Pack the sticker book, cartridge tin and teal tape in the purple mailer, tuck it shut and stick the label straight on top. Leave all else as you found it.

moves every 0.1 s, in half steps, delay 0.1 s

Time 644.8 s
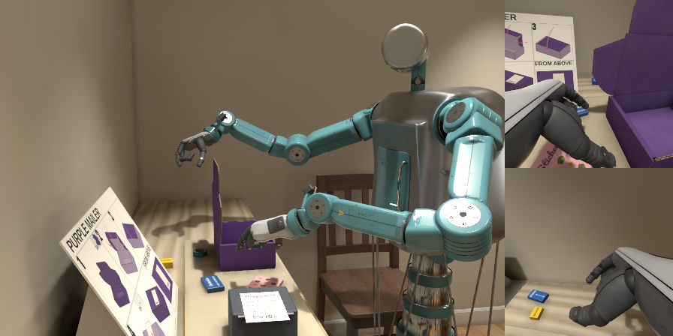C508 R449551602498571430400500502030t515516624i515578625m506544574e542544636 L505592509481572567597505523057t515503625i515404626m506457575e599561444

L501516469495538496500
L502516471494538497500
L503516473494538497500
L502514476496540498500
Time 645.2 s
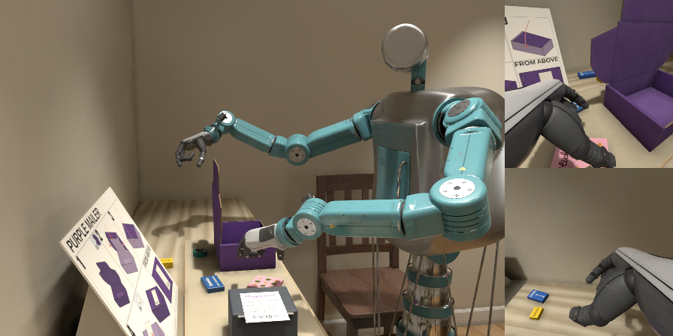C508 R449551602498571430400500502030t515516624i515578625m506544574e542544636 L506596502504575566600502492057t515503625i515404626m506457575e593549438

L503514477496540498500
L502514480496536498500
L503510485497526499500
L501506490497518499500
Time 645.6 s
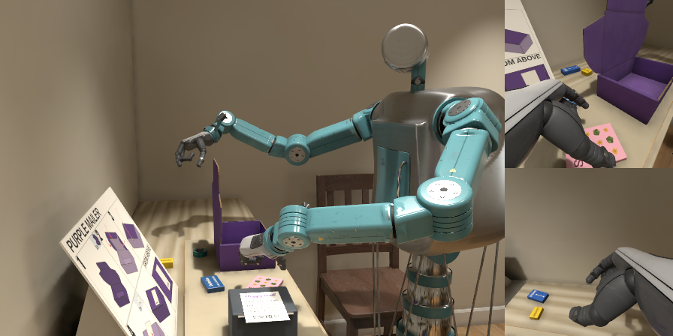C508 R449551602498571430400500502030t515516624i515578625m506544574e542544636 L507599498520576562595501469057t515503625i515404626m506457575e589551442

hold
hold
hold
L502516499500502500500
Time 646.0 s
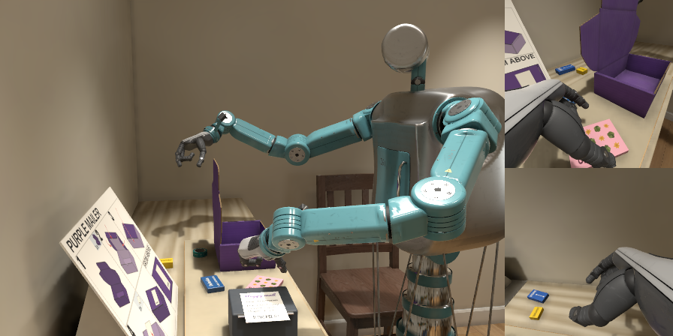C508 R449551602498571430400500502030t515516624i515578625m506544574e542544636 L507599497523577560593500464057t515503625i515404626m506457575e587551443

L502534499
L501548502500502500500
L500552500500502500500
L500544500
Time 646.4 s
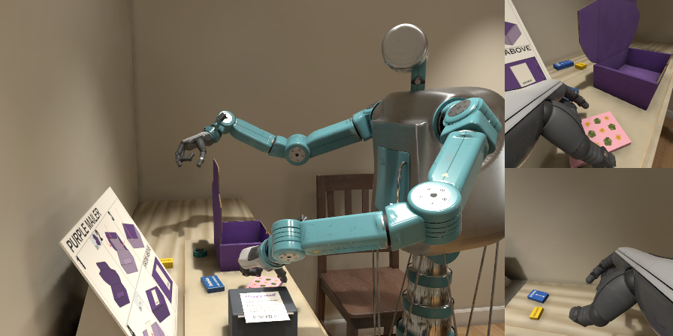C508 R449551602498571430400500502030t515516624i515578625m506544574e542544636 L508606497524577559593500462057t515503625i515404626m506457575e586554446

L500530500
hold
L503508501
Lt499498500i500503500m500500499
Lt499494501i500507501m500500497
Lt499491501i500509501
Lt499486501i500514501m500500497
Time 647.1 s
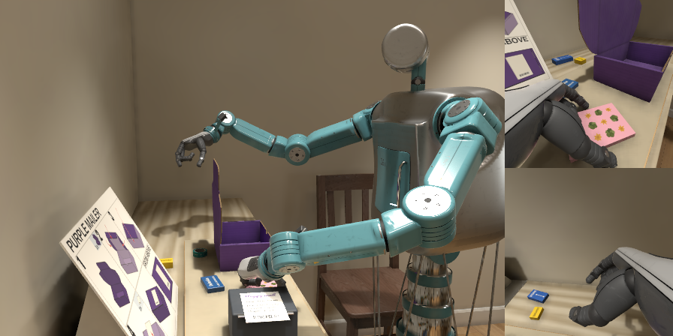C508 R449551602498571430400500502030t515516624i515578625m506544574e542544636 L507611497524577559592500462058t517503625i516404625m506457573e585556449

Lm500500497
Lt499488500i500511500m500500497
Lt498490500i500510500m500500497
Lt498490500i500511500m500500497
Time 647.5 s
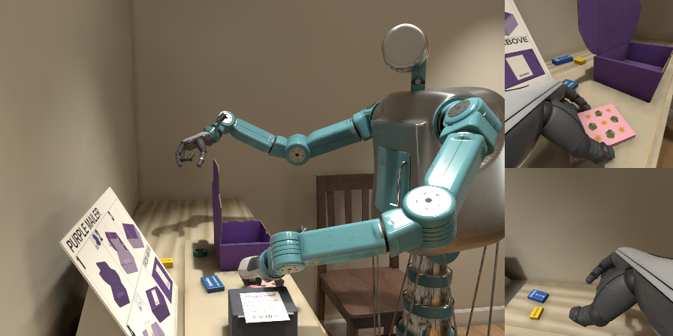C508 R449551602498571430400500502030t515516624i515578625m506544574e542544636 L507611497524577560592501462045t518494625i516413626m506457568e585557449

Lt497489500m500500497
Lm500500497
Lm500500497
hold
hold
Lt498490499m500499499
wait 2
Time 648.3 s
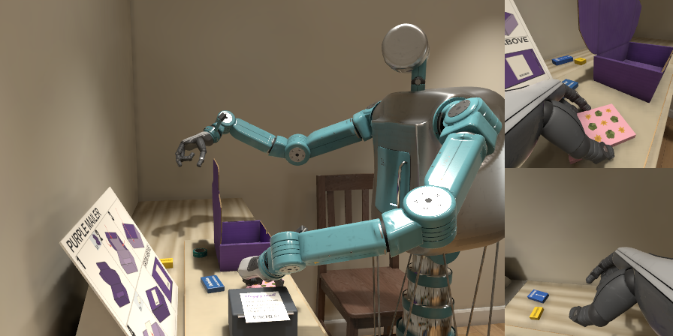C508 R449551602498571430400500502030t515516624i515578625m506544574e542544636 L507611497524577560593500462044t518494625i517413626m506456564e585557449

Lt498489500i499512499m500499499
hold
hold
Lt499487499i500513499
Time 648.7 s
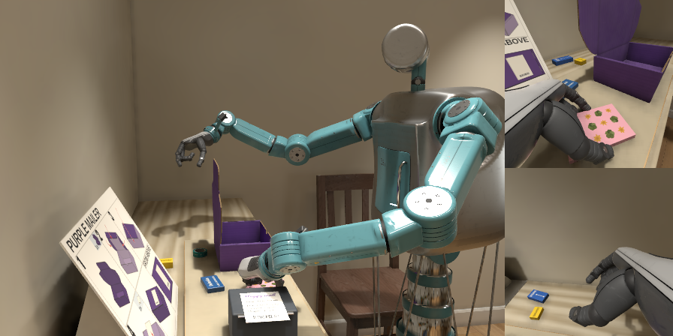C508 R449551602498571430400500502030t515516624i515578625m506544574e542544636 L507611497524576560592501462045t518494625i516413626m506455563e585557449

L503508501
L503506501
L503496501t498486499i500515499
L501480502
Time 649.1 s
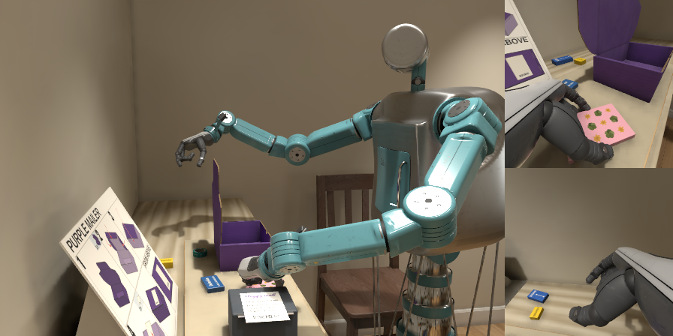C508 R449551602498571430400500502030t515516624i515578625m506544574e542544636 L507611497524577560592501462044t517493624i516413625m506455562e585557449

L498452508500498500500
L497430518500494500500t501486500
L491418537502486499500
L485418555504480500500e497464479
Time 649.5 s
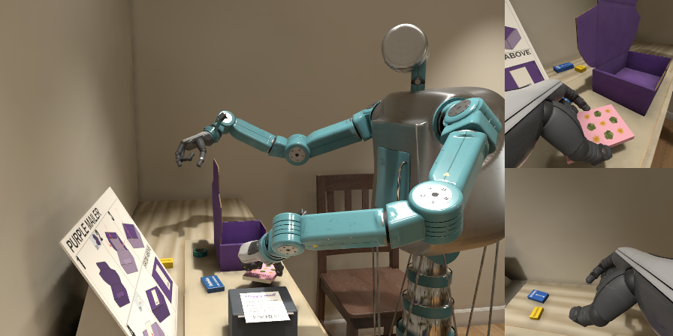C508 R449551602498571430400500502030t515516624i515578625m506544574e542544636 L507600500522577560594500465044t515494624i515414625m506455562e587553445

L482432573504478500500
L481452587504478500500
L479476600504478500500
L476492608506478499500
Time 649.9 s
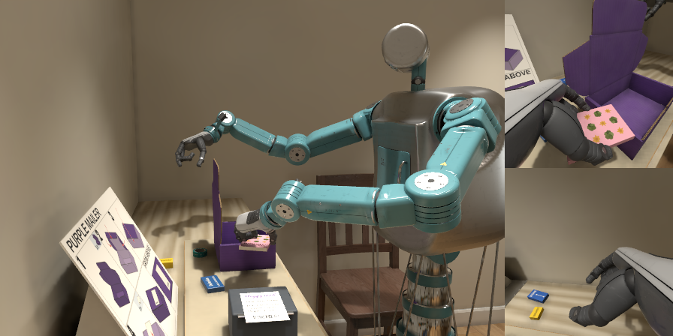C508 R449551602498571430400500502030t515516624i515578625m506544574e542544636 L503588516513575565598501480044t516494625i515414625m506455562e584547443

L476500611506478499500
L476500611504476500500
L477500610503476501500
L477500610504476500500
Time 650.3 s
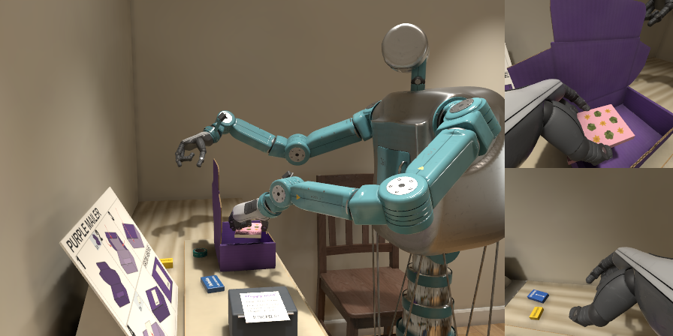C508 R449551602498571430400500502030t515516624i515578625m506544574e542544636 L498587540502573568600500496044t516494625i515414625m506455562e576551454

L475502606504478500500
L478504598502478499500t502485499
L484504573502484499500
L490504547502488499500e490510547
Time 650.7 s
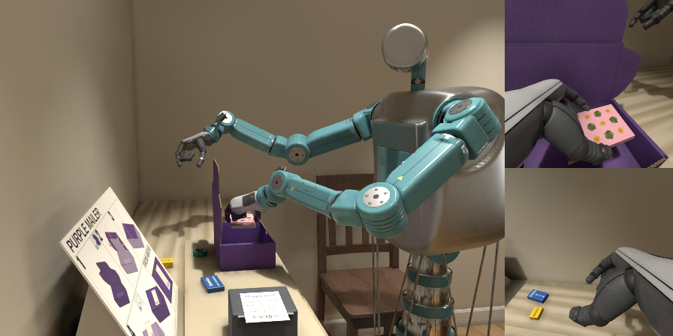C508 R449551602498571430400500502030t515516624i515578625m506544574e542544636 L493587563492571570599500512044t517493624i515414625m506455562e569561477

L495502519
L499500505
hold
hold
L499522498
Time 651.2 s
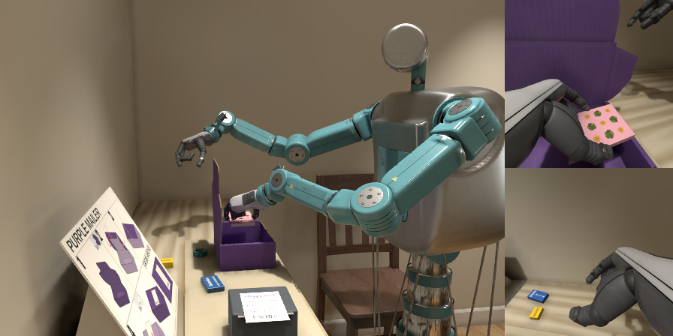C508 R449551602498571430400500502030t515516624i515578625m506544574e542544636 L492587566490571570599500514044t517493624i515414625m506455562e569561480

L499548494
L499572494
L500582496
L502576499
